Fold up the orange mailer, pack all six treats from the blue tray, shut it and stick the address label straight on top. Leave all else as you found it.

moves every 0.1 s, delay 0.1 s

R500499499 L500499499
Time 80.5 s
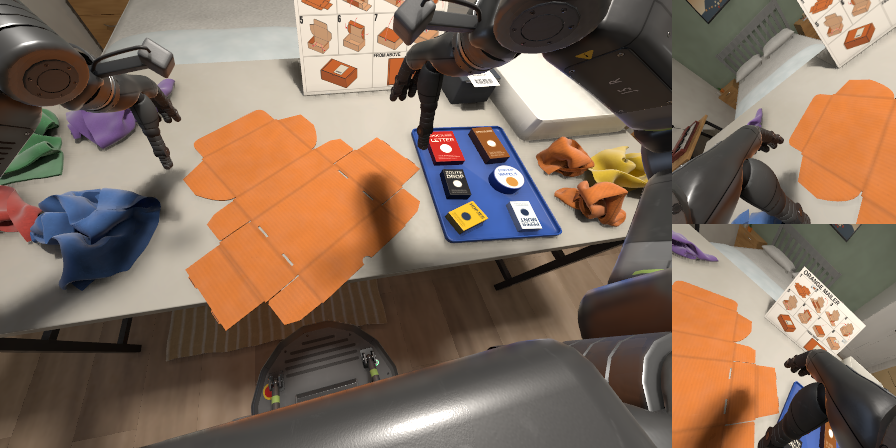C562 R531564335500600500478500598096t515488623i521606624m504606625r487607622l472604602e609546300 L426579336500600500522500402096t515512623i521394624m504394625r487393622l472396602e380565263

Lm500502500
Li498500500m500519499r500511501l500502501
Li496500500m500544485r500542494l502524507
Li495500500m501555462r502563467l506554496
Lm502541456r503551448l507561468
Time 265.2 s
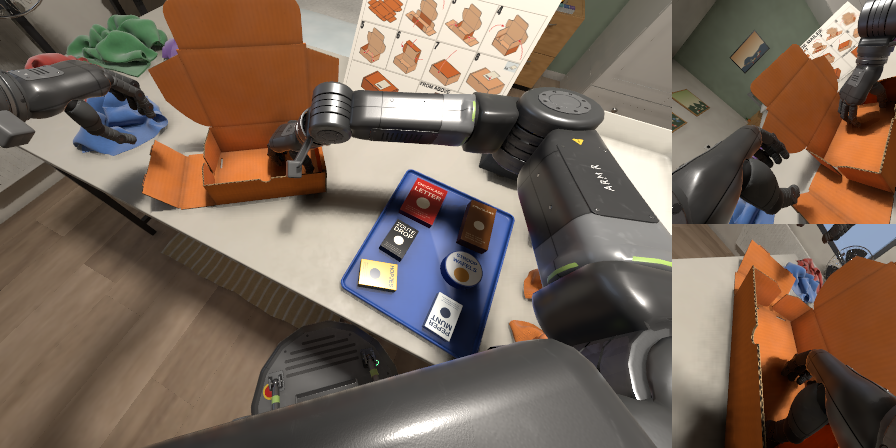C562 R477611349507599516410499544067t515506625i521588625m504588625r487589622l473587610e573557319 L414574338510594532456533417039t515480624i521426625m504426625r488425622l473423609e365558236

L491506496504518506500
L491510499507518505500
L491513501509517505500
L491513501510517505500
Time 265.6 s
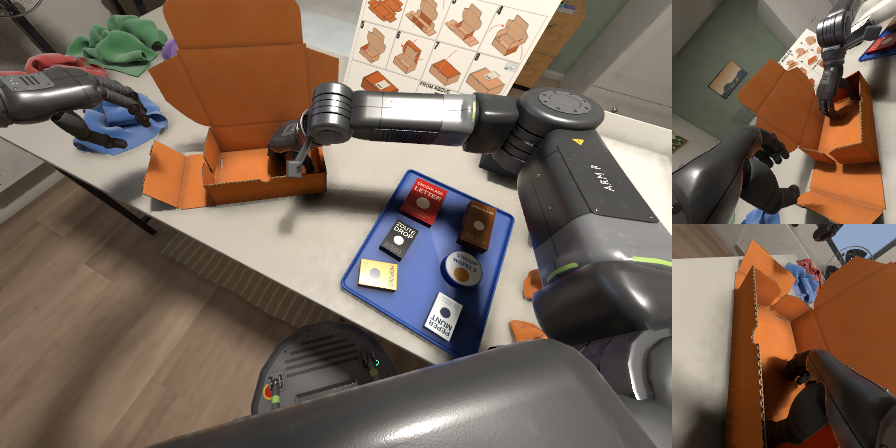C562 R477611349507599516410499544067t515506624i521588625m504588625r487589622l473587610e573557319 L411576336511593536433534434039t515480624i521426625m504426625r488425622l473423609e365559234

Ri501507500 L491513501511517505500
L491513502511517504500
L491513502511517504500
Rt503501500 L491512502510515504500
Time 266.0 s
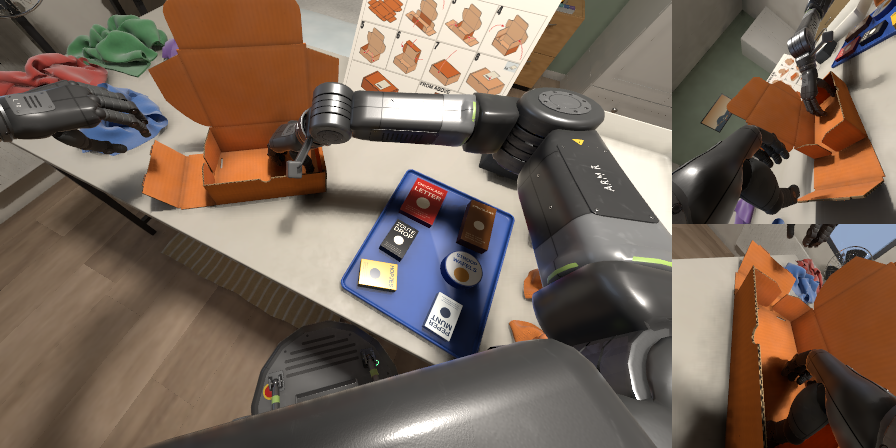C562 R477611349506599516410499544067t515506624i521588625m504588625r487589622l473587610e573557319 L407582337516587546418538457039t515480624i521426625m504426625r488425622l473423609e366564233

L495508501506510503500
hold
Ri502508500 L500500501
Rt503501501
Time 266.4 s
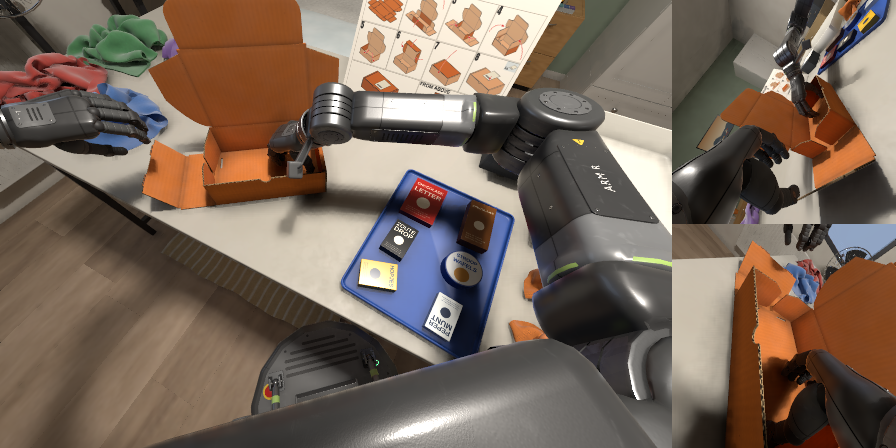C562 R477611349506599516410498544067t515506624i521588625m504588625r487589622l473587610e574557319 L405584337519584551412538470039t515480624i521426625m504426625r488425622l473423609e366567234

hold
hold
hold
Ri502505500 L501500502
hold
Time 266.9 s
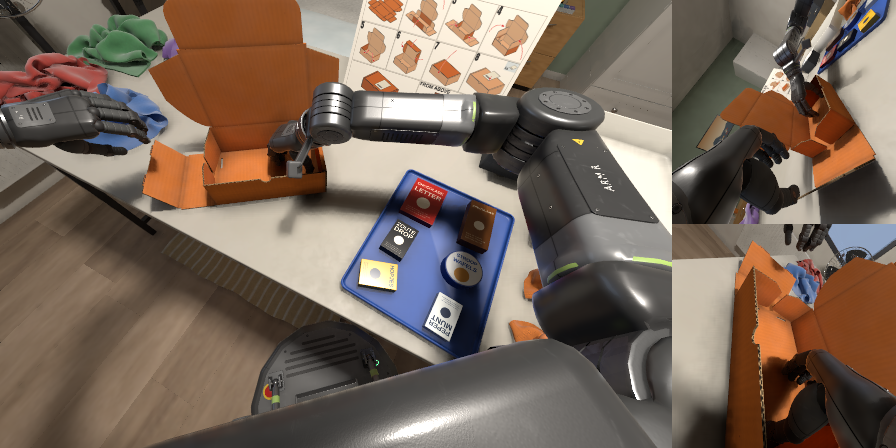C562 R477611349506599516410499544068t515506625i521590626m504588625r487589622l473587610e574557319 L405584337519584551413538470039t515480624i521426625m504426625r488425622l473423609e367567234

Ri502504500 L501500502
Rt504501500
Rt502503500i500502500
Rt501507500i500498500m500498500
Rt501510500i500496500 Lt500501500i500498500
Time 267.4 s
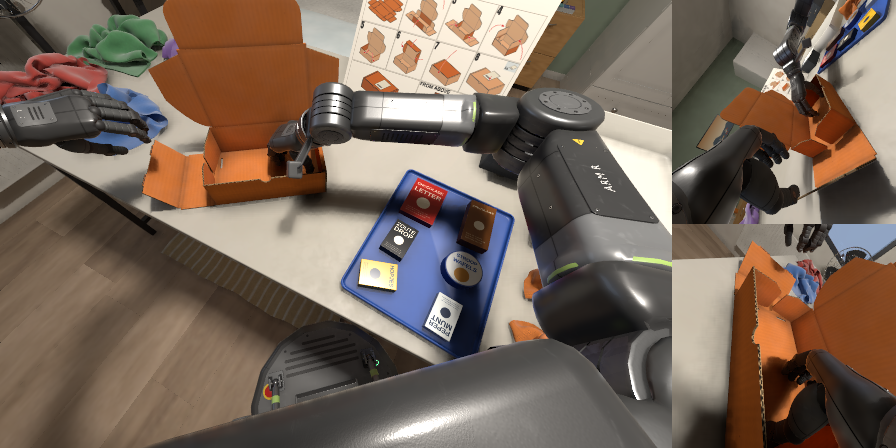C562 R477611349506599516410498544068t515505624i521590626m504588625r487589622l473587610e574557319 L405585338519584551413538470039t515480624i521426625m504426625r488425622l473423609e367567234

Lt500507501i499491502m500509495r500505498l500501500
Ri501495500 Lt500518501i497480501m500524480r501522488l502513497
Lt500526500i495477500m501527464r502533467l506532483
Lt500525497i495481497m502518460r502527452l506536461
Lt500515497i497488497m502507472r501512460l503522458
